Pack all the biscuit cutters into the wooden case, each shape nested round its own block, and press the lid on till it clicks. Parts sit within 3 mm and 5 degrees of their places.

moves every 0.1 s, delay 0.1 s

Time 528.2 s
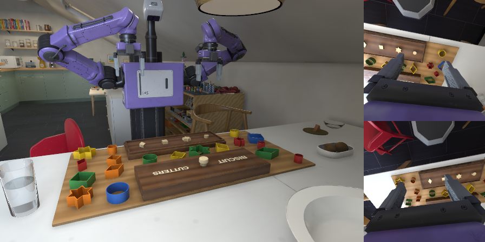C515 R446513487500600500594500535094e366486485 L533519505500600500594500535094e580481572

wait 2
B502500500
B504500500
B506500500
B507500500
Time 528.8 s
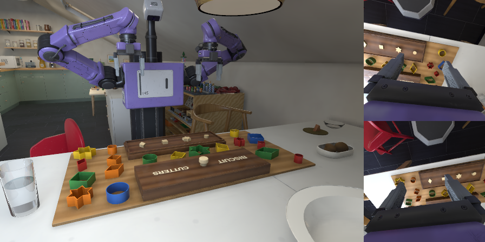C515 R446513486500600500594500535094e367486484 L533519504500600500594500535094e581481570

B508500500
B509500500
B510500500
B510500500
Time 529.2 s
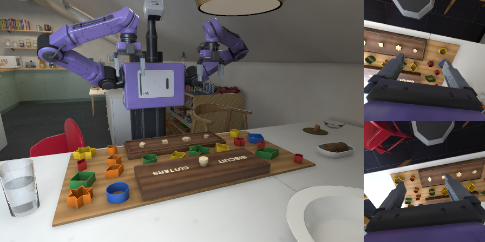C515 R447513483500600500594500535094e368486480 L534519500500600500594500535094e582481567

B510500500
B510500500
B509500500
B507500500
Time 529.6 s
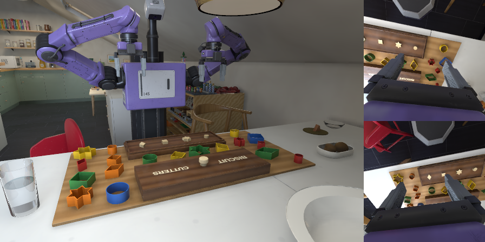C515 R449513479500600500594500535094e369486477 L536519497500600500594500535094e583481564

B505500500
B503500500
hold
B501500500
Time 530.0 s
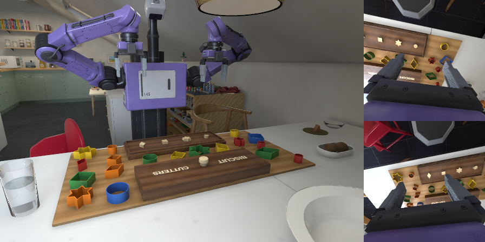C515 R450513477500600500594500535094e370486475 L537519494500600500594500535094e584481561

hold
hold
B501500500
B502500500
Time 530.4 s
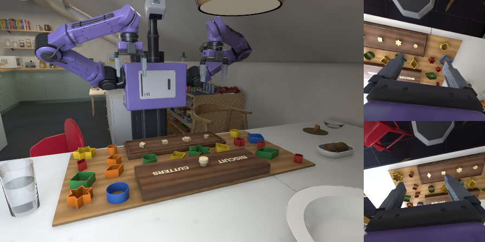C515 R450513477500600500594500535094e370486475 L537519494500600500594500535094e584481561

B502500500
B502500500
B503500500
B503500500
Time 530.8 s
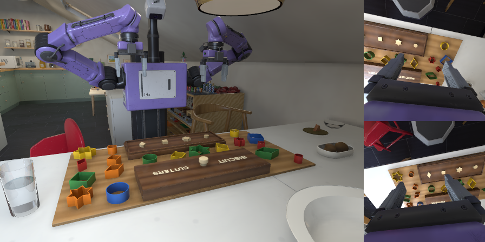C515 R450513476500600500594500535094e371486474 L537519493500600500594500535094e585481560

B503500500
B504500500
B504500500
B504500500
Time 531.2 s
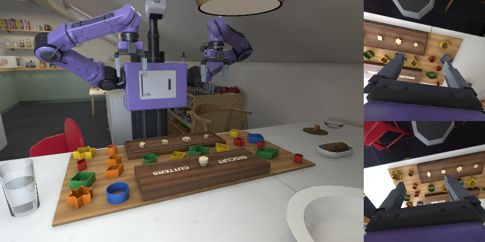C515 R450513475500600500594500535094e371486472 L538519492500600500594500535094e585481559

B505500500
B505500500
B505500500
B505500500
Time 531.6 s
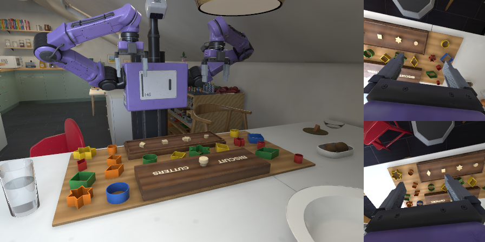C515 R451513473500600500594500535094e372486470 L538519490500600500594500535094e586481557

B499500500
hold
hold
hold
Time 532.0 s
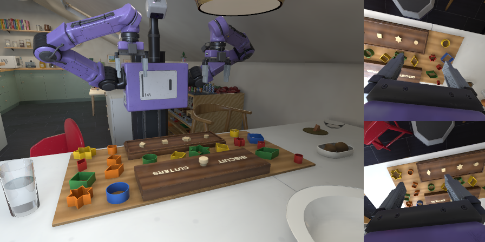C515 R451513473500600500594500535094e372486471 L538519490500600500594500535094e586481557

hold
hold
hold
hold
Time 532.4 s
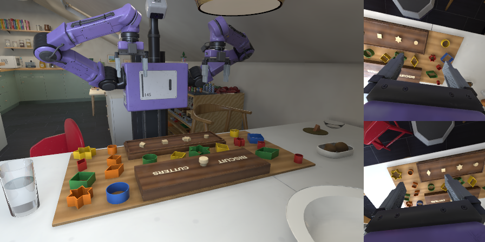C515 R451513472500600500594500535094e372486471 L538519490500600500594500535094e586481557

hold
hold
hold
hold
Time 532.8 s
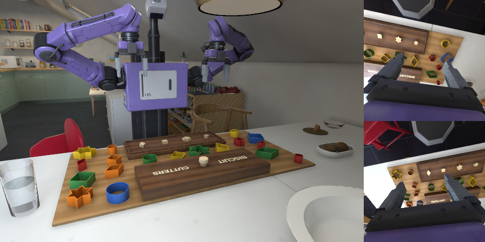C515 R451513473500600500594500535094e372486471 L538519490500600500594500535094e586481557

hold
hold
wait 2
B498500500
B496500500
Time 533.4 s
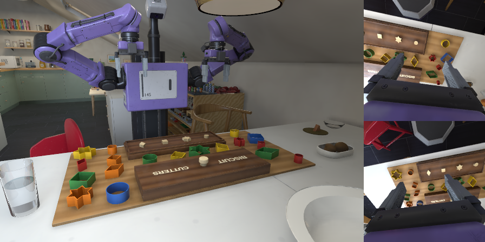C515 R451513473500600500594500535094e372486471 L538519490500600500594500535094e586481557

B495500500
B495500500
R500502500501500500500 L500502500501500500500 B501500500
R499513501507500503500 L499513501507500503500
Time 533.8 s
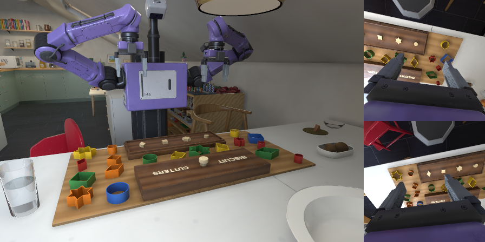C515 R450513475500600500594500535094e371486472 L537519492500600500594500535094e585481558

R499526501515500506500 L499526502515500506500
R499535503520500508500 L499535503520500508500
R498536507522500508500 L498536507522500508500
R498537507522500508500 L498537507522500508500
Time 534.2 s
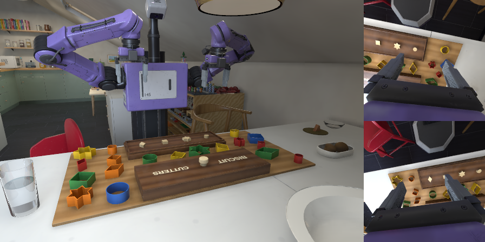C515 R450520474495599513594500535094e373489469 L538526492495599513594500535094e586483554

R498535506521500507500 L498535506521500507500
R499525503515500505500 L498525503515500505500
R499513502
hold
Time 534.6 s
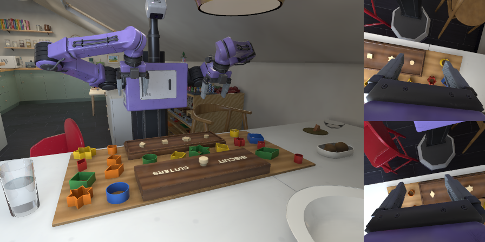C515 R450532476486592538594500535094e375495465 L537538493486592537594500535094e585486546

L500500502
hold
hold
hold
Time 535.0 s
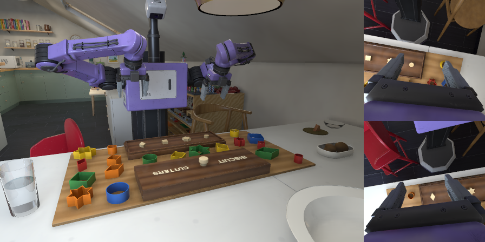C515 R450532477486591538594500535094e375495465 L537538494486591538594500535094e585486546

R492504488492500497500 L507502498493500498500
R484508477485500495500 L515504497485500495500
R478512468480500493500 L521506496479500493500
R477512465478500492500 L523506496478500492500
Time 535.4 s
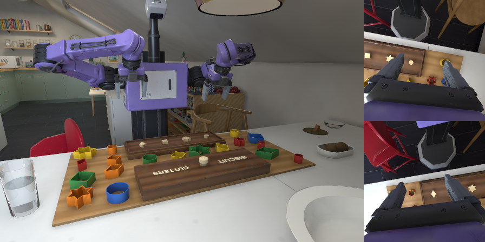C515 R447534472489595529594500535094e369496468 L540539493489595529594500535094e588488552

R477512464478500492500 L523506496478500492500
R478511465478500493500 L522506495479500492500
R484508476485500495500 L515504496485500494500
L508501498
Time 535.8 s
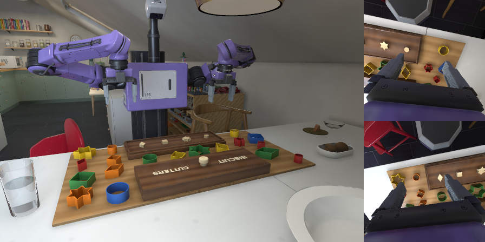C515 R439538460499600505594500535094e359501475 L548541492498600504594500535094e592493562

R498501496
R500501498499500500500
hold
hold
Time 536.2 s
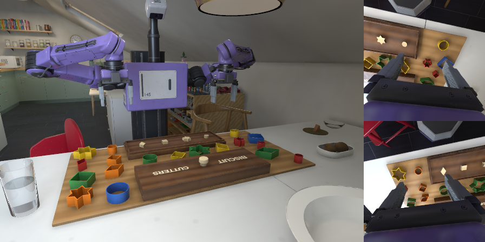C515 R438539458500600500594500535094e358501476 L549541491500600500594500535094e592493563

L500500501
Re500500499 L500501500e501500500
R500501500e500497499 L500501500e502497500
Re499494499 Le502493500
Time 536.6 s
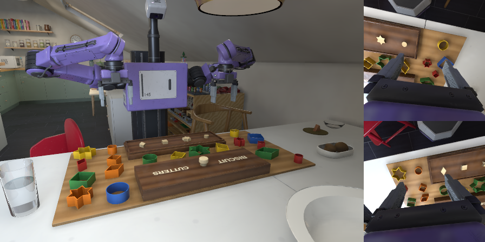C515 R438539458500600500594500535094e358501476 L549541491500600500594500535094e592493563

Re498490500 Le502490500
Re498488500 Le503488500
Re498485500 Le503485499
Re498484500 L500501500e503483499
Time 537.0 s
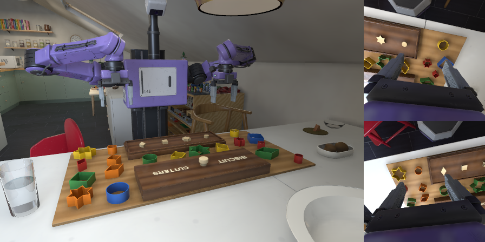C515 R438539458500600500594500535094e357497476 L549541491500600500594500535094e593489563

Re498483500 Le503483499
Re498483500 Le503483499
Re498483500 Le502483499
Re499484500 L500499500e502484499
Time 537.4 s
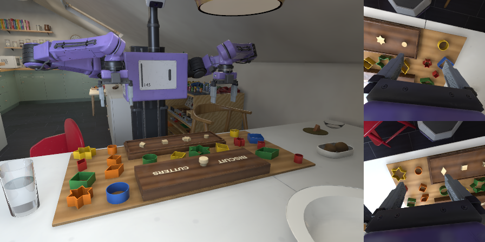C515 R438539458500600500594500535094e356491476 L549542491500600500594500535094e594483562

R500499501e499486500 Le502487499
Re499489500 Le501489499
Re500492500 L500499500e501492499
Le501495500
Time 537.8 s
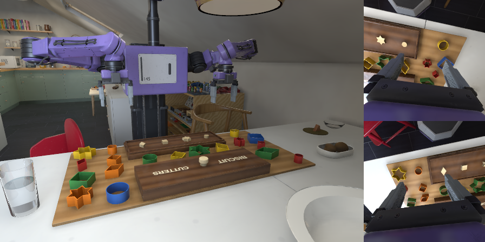C515 R438539458500600500594500535094e356488476 L549542491500600500594500535094e594479562

L500499500
hold
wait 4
B500500501
B500500502
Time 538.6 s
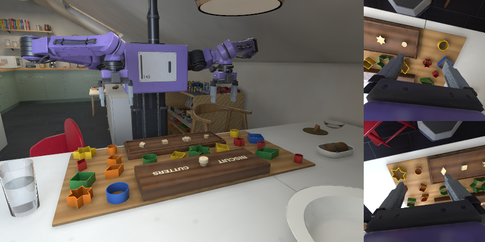C515 R438539458500600500594500535094e356487476 L549541491500600500594500535094e594478562

B500500503
B500500504
B500500505
B500500505
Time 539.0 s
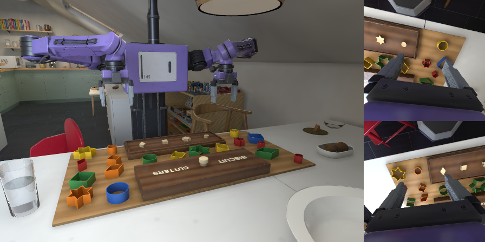C515 R439539458500600500593500536094e357487475 L549541492500600500593500536094e594478563

B500500505
B500500506
B500500507
B500500507
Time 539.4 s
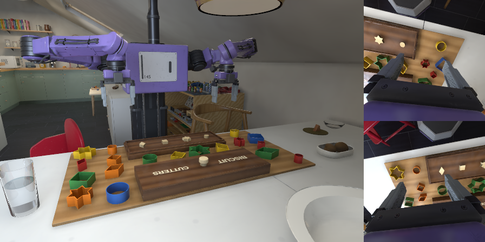C515 R441539458500600500593500538094e358487473 L551541494500600500593500538094e594478565

B500500507
B500500507
B500500508
B500500509
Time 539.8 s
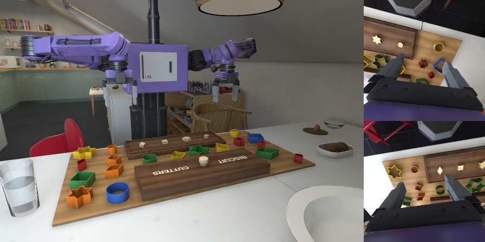C515 R442539457500600500592500539094e360487471 L552541495500600500592500539094e594478568

B500500509
B500500509
B500500509
B500500509
